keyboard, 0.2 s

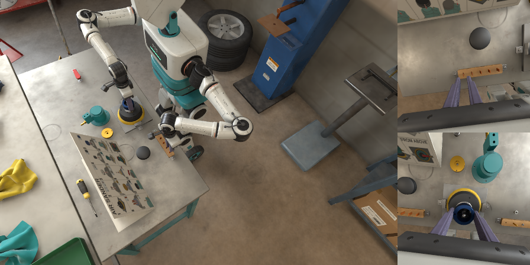R -287 1091 731, 0 100 0, -53 0 85, 59. L -51 1127 501, 1 100 0, -57 0 82, 20. Base. Camera 1203, 7 88 46, 100 -8 0

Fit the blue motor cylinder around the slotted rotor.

R> f5 q1 x10
